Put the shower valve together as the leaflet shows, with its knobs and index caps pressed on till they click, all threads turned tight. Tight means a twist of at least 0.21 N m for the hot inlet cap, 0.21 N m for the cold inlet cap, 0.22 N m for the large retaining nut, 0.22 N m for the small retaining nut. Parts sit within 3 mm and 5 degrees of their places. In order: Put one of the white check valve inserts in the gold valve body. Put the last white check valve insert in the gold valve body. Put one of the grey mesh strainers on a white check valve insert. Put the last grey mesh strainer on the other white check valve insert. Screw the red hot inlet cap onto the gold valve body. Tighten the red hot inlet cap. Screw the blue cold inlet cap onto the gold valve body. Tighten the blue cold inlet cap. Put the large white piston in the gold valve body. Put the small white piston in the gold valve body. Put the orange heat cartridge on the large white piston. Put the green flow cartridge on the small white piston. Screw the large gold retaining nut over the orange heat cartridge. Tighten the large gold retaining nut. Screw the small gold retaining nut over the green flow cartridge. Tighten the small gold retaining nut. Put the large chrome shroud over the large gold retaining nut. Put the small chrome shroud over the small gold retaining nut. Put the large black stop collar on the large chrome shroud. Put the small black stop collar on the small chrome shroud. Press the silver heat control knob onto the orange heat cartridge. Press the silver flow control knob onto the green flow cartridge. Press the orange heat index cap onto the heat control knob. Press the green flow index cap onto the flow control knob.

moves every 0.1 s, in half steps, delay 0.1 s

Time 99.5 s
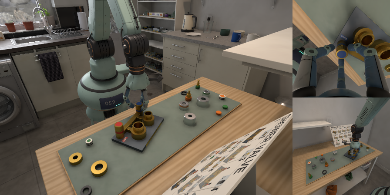C531 R493598403500600500468500405040t500472646i524514646m476514647e460470450

R500500500500390500500
R501500498500390500500
R500500500500390500500
R500500500500392500500
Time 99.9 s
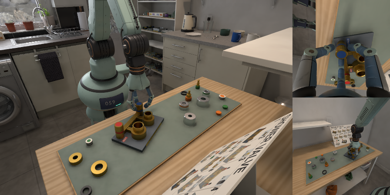C531 R493598402500600500549500413040t500472646i524514646m476514647e460470450

R500500500500392500500
R500500500500392500500
R500500500500416500500t500504500i496498500m504497500
R500500500500460500500
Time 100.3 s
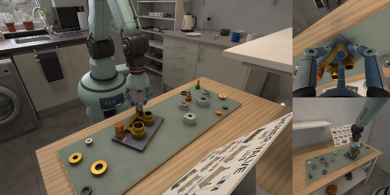C531 R493598402500600500597500475040t500472646i524514646m476514647e460470450

Rt500505500i496498500
Rt500504500i496498500m504498500
Rt500504500i496498500m504498500
Rt500505500i496498500m501500500
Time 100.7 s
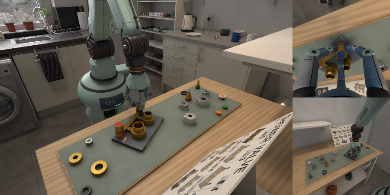C531 R493598402500600500599500484030t500478646i520511647m480512647e460470450

Rt500501499i499499499m502499499
Rt500510495i487493493m514492493
Rt500517491i478487487m523486486
Rt500518492i478487487m524486486
R500500500500522500500t500517492m523487487
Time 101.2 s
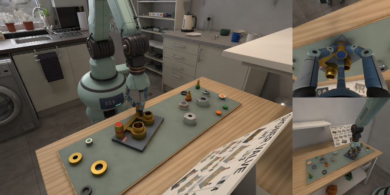C531 R493598402500600500599500484025t500480646i518510646m481510646e460470450

R500500500500564500500
R500498500502592501500m522487487
R500498500502602501500t500518491i477488486m523486486
R499500502500604500500t500520490i474487484m525484484
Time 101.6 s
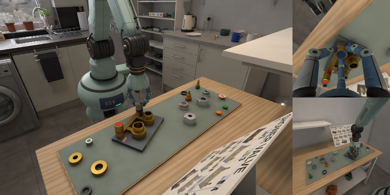C531 R493598402500600501578500438025t500480646i518509646m482511646e460470450

R499500502500602500500t500522488i471485481m528482481
R500498500500602500500t500523487i470485479m529482479
R500498500500602500500m529481479
R499500502500602500500i470485480
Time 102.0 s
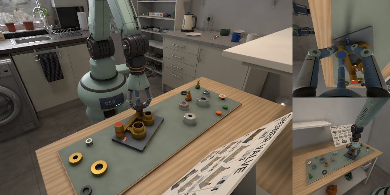C531 R493598402501600500512500401024t500480646i518510646m482511646e460470450

R498500499499602502500
R498498499499602502500
R499498502500602500500
R499500502500592500500
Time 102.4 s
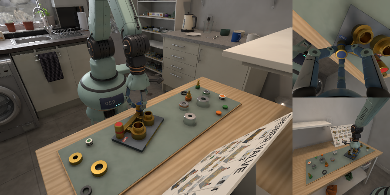C531 R493598402500600499439500421024t500480645i518509646m483511646e460470450

R498498499500572500500
R500498500500556500500i468488479m526479480
R500498500500544500500
R500498500500538500500i466490480m523477481
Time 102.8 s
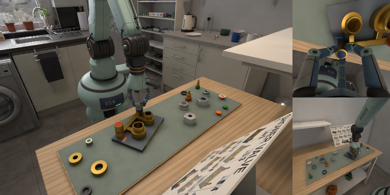C531 R493598403500600500408500461024t500480645i520507646m485513645e460470450

R500498500500536500500
R498498499500532500500
R498498499500530500500i465492479m522476480
R498498499500528500500
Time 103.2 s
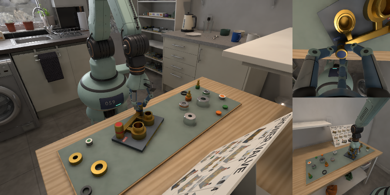C531 R493598403500600500401500485024t500480646i520506646m486513645e460470450

R498498499500524500500i464493479m521474481
R498498499500518500500
Rt501523487i464494478m521473480
hold
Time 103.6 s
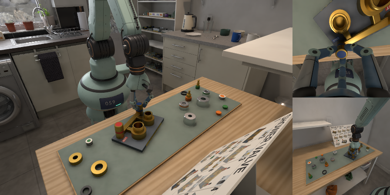C531 R493598403500600499400500499024t500480646i520506646m486513645e460470450

Rt501523487i463495478m520472480
hold
Rt500512495i479496491m512485492
Rt500501500i500499500m501500500
Rt500498500i502501500m498501500
Rt500496500i503503500m496502500
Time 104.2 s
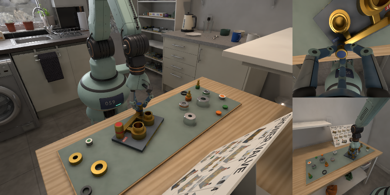C531 R493598403500600499400500499026t500479646i521505646m486514646e460470450

Rt500496499i503503499m496501499
Ri502502500m497501500
Rt500499500i502502500m497501500
Rt500499501i500504501m496500501
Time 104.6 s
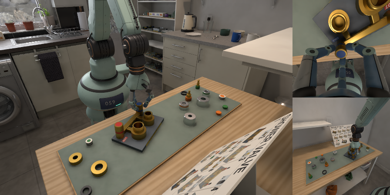C531 R493598402500600499400500500035t500474646i525508646m482516646e460470450

Rt500499501i500504501m496499501
Ri500504501m496498501
Rt500499500
Ri500502500
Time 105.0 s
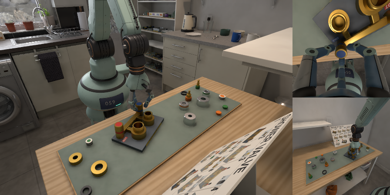C531 R493598402500600499400500500038t500473647i524512647m477514647e460470450

Rm499500500
R500486500t500497500i502502500m497501500
R500462500
R521456507
R558472519
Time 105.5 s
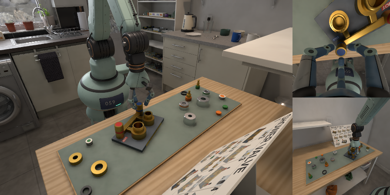C531 R493594402500600499400500500043t500471646i526514647m475515647e458469453

R589488528
R602500533502498501500
R604506534
R602508533
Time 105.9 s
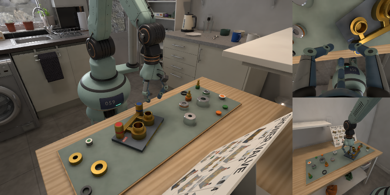C531 R510590408500600499400500500044t500470646i526515647m474515647e463470454

R602508533500498500500
R606508535
R604506534501498498500
R604506534
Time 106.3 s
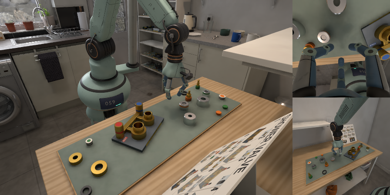C531 R533592415499600499400499498044t500470646i526515647m474515647e476475451

R604508534501498498500
R604508534
R604512534501498498500
R604518534
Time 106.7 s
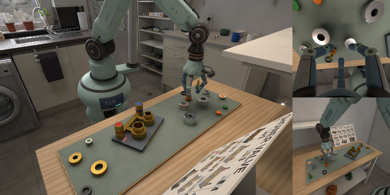C531 R556593423499600500400499497044t500470646i526515647m474515647e490483451

R602522533501498498500
R602524533
R601526532
R601530532499498497500
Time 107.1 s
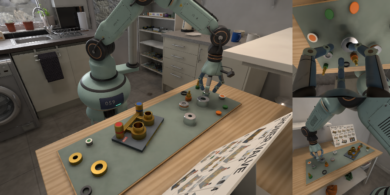C531 R579597431499600500400499496044t500470646i526515647m474515647e505495453

R586528529
R563522522
R539512511
R516506504
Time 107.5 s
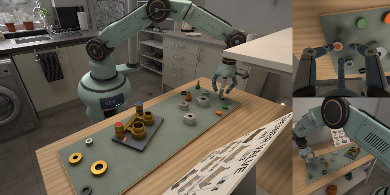C531 R597603437499600500400499495044t500470646i526515647m474515647e518511456

hold
hold
hold
R496506498
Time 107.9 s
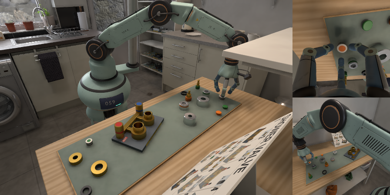C531 R599604438500600500400500495044t500470646i526515647m474515647e519513456

R495514497
R496518498
R498522499
R500518500
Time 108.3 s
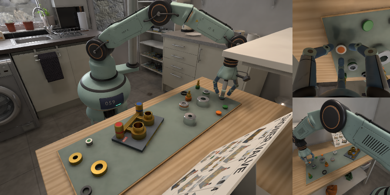C531 R598606437500600500400500495044t500470646i526515647m474515647e519513456

R500512500
hold
hold
Rt500505500i495498500m505498500
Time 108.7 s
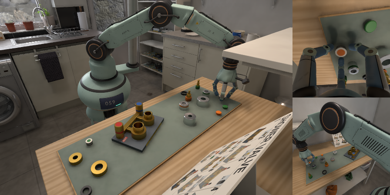C531 R598609437500600500400500495044t500470646i526515647m474515647e520514456

hold
Rt500505500i495498500m505497500
Rt500505500i495497500m505497500
Rt500505500i495497500m504497500
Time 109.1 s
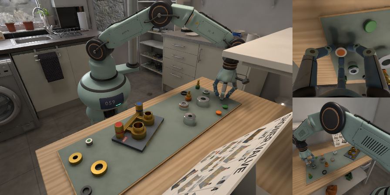C531 R598609437500600500400500495035t500474646i522513647m478513647e520514456

Rt500505500m505497500
Rt500501500i495497500m501499500
Rt500503498i495497497m505497497
Rt500508497i490494495m510494495
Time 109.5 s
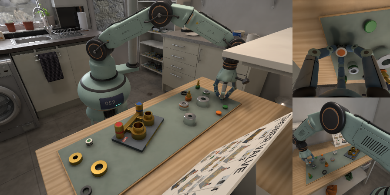C531 R598609437500600500400500495028t500477647i519511648m481511647e520514456

Rt500512495i486492492m515492492
Ri487492493
hold
hold
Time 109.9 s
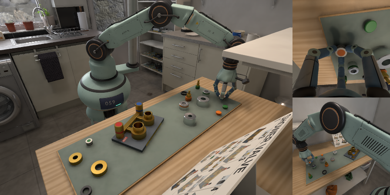C531 R598609437500600500400500495026t500479646i518511646m482511646e520514456

R496480498m513492494
R488458494
R459450474
R429452454
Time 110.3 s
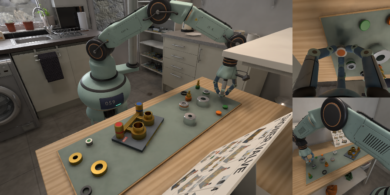C531 R596603436500600500400500495026t500479646i518510646m482510646e518511456

R413460446
R411470445
R411480442502500501500
R411488442
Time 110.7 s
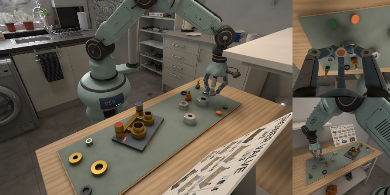C531 R578595424501600500400501495026t500479646i518510646m482510646e505496451

R409492441
R410492444
R408490443
R409490441
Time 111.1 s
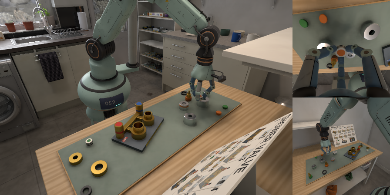C531 R558593411501600501400501495026t500479646i518510646m482510646e493487446

R409490441
R411490442
R411490442
R411492442
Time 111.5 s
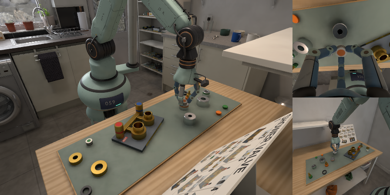C531 R537591398501600501400501495026t500479646i518510646m482510646e481482443

R408492443
R408490443
R411492442
R411494442
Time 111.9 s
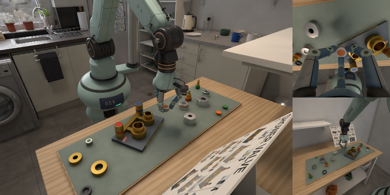C531 R517589385500600501400501495026t500479646i518510646m482510646e472478441

R411500442
R413506446
R432508458
R453508469
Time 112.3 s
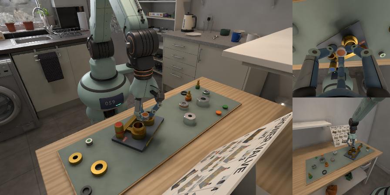C531 R498590373500600501400500495026t500479646i518510646m482510646e465478437

R477504484
R493502496
hold
hold
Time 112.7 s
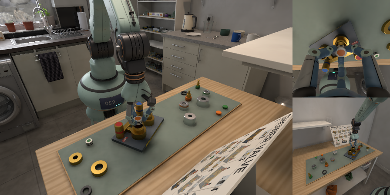C531 R493591370500600501400500495026t500479646i518510646m482510646e463479435

R501508498
R503516499
R502516501
R499514502
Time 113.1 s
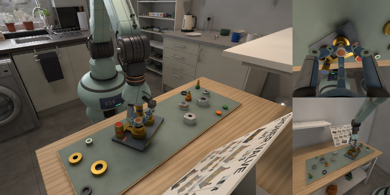C531 R494593370500600501400500495026t500479646i518510646m482510646e464479434

R500510500
R500508500t500508497i491494496m509494496
Rt500503499i497498499m503498499
Rt500499500i501501500m499501500
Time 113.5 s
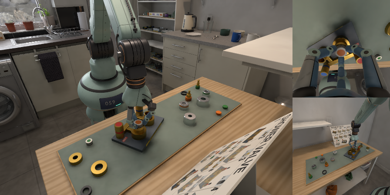C531 R493595370500600501400500495026t500478646i518510646m482510646e464480433

R500500500t500497500i503502500m497502500
Rt500495500i504502500m496502500
Rt500494500i505503500m495503500
Rt500496500i504502500m497502500
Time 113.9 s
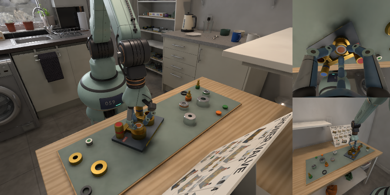C531 R493595370500600501400500495034t500474647i521512647m478512647e464480433

Rt500499500
hold
hold
R494486499
R481474497t500501500i499499500m501499500
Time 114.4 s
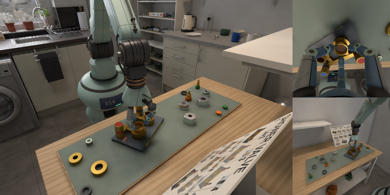C531 R493595370500600501400500495039t500472647i524514647m476514647e464480433

R446474492t500504498i495497498m505497498
R411480485t500501500i499500500m501500500
R397488482498500499500i500500501
R398498483i501501501m498501501
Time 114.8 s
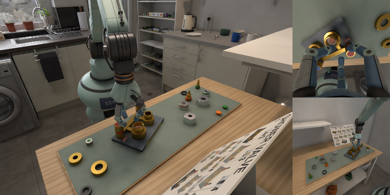C531 R482590368500600500400500495034t500475646i522512646m479512646e459477435

R405508484
R410522487
R421544488
R431560489
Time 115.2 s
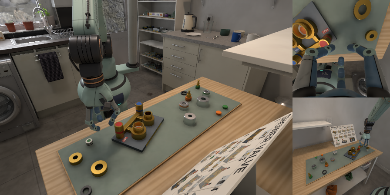C531 R461592365501600500400501495037t500473647i523513647m477513646e452477434

R448556491
R466538496
R483518498
R494506499
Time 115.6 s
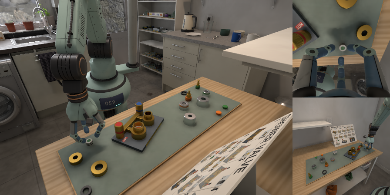C531 R449603363501600500400501495037t500473647i523513647m477513647e448481427

hold
hold
R502516501
R501532503
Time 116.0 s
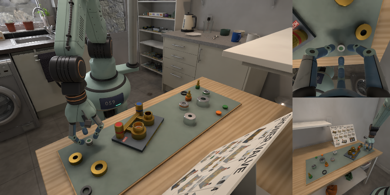C531 R448604363500600500400500495037t500473647i523513647m477513647e448482426

R499530502
R500516500
hold
hold
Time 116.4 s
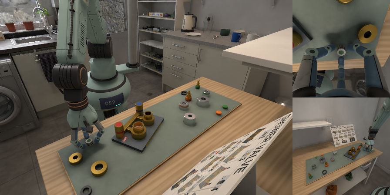C531 R448609363500600500400500495037t500473647i523513647m477513647e448484424

Rt500505500i496497500m504498500
hold
Rt500505500i496497500m504498500
Rt500505500i495497500m504497500
Rt500505500i495498500m504497500
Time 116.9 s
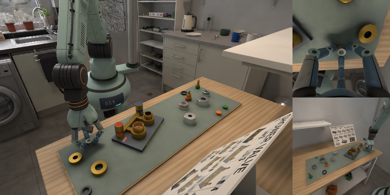C531 R448609363500600500400500495028t500478647i519511647m480511647e448484424

Rt500505500i495498500m504497500
Rt500505500i495497500m505498500
Rt500502499i497498498m503498498
Rt500506496i492495495m508495495
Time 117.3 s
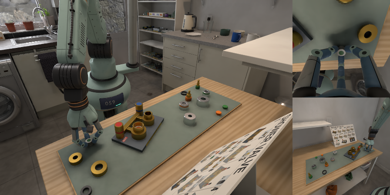C531 R448609363500600500400500495020t500483647i515509648m484509647e448484424

Rt500510494i487492491m513492492
Rt500511495i486492493m514492493
Ri487493493m513493493
hold
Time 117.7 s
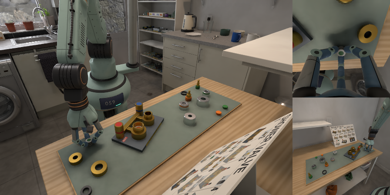C531 R448609363500600500400500495018t500483646i514508646m484509646e448484424

hold
R502478501
R512454504
R536434517
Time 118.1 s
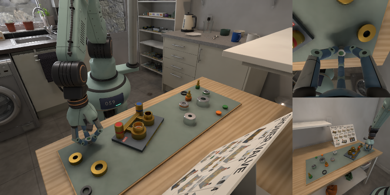C531 R448606363500600500400500495018t500483646i514509646m484509646e448483425

R560428527
R571428533
R576434535
R585458540
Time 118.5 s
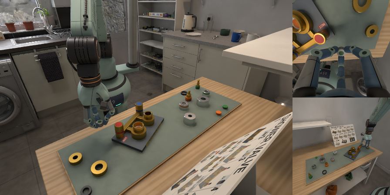C531 R462590369500600499400500495018t500483646i514509646m484509646e452475436

R595484543
R597502544
R599510545
R599514545
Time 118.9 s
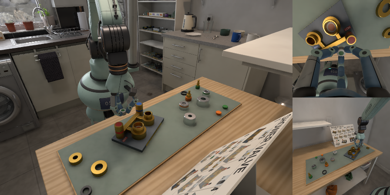C531 R482587379499600499400499495018t500483646i514509646m484509646e457472444

R595516543
R575514534
R551510524
R526506511
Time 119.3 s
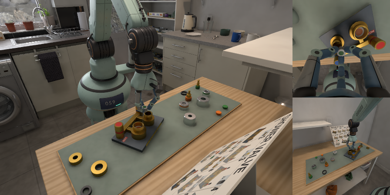C531 R501590387499600499400499495018t500483646i514509646m484509646e463473445

hold
hold
hold
hold
